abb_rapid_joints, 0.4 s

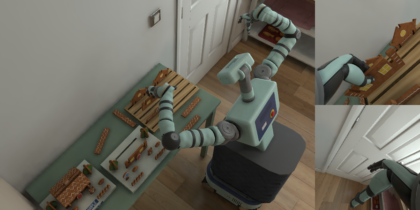R joints 111 122 -36 118 157 -141 111, 379 -411 295, 0 0 -100, 87 -50 0, 81, tips 13 -10 103, 18 89 104, 3 90 105. L joints 128 86 -90 116 95 -74 80, 606 218 135, 13 0 -99, -99 11 -13, 4, tips 12 -31 104, 18 -47 105, 4 -48 106. Torso joints 80. Base. Camera -87 1036 1647, 35 -43 -83, -81 -58 -4
T_ROB_R: MoveAbsJ [111.5,122.4,-35.9,118.2,156.9,-141.3,111.3], vmax, fine, tool0;
T_ROB_R: g_MoveTo 80.6;
T_ROB_R: Set_thumb [12.6,-10.3,103.3];
T_ROB_R: Set_index [17.8,89.0,104.3];
T_ROB_R: Set_middle [3.4,89.5,105.3];
T_ROB_L: MoveAbsJ [128.3,85.8,-90.1,116.4,94.8,-73.5,80.4], vmax, fine, tool0;
T_ROB_L: g_MoveTo 3.8;
T_ROB_L: Set_thumb [12.5,-30.8,104.4];
T_ROB_L: Set_index [18.3,-46.6,105.5];
T_ROB_L: Set_middle [3.5,-47.8,105.6];
Set_torso [79.8];
Set_base [0.0,0.0,0.0];

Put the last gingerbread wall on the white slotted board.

T_ROB_R: MoveAbsJ [111.4,122.4,-35.9,118.3,156.9,-141.4,111.4], vmax, fine, tool0;
T_ROB_L: MoveAbsJ [123.5,102.9,-87.6,118.1,95.8,-65.5,62.4], vmax, fine, tool0;
T_ROB_L: g_MoveTo 0.0;
T_ROB_L: Set_thumb [13.6,-40.6,101.2];
T_ROB_L: Set_index [17.5,-39.6,102.9];
T_ROB_L: Set_middle [3.6,-44.5,104.3];
Set_base [0.2,-0.1,0.0];
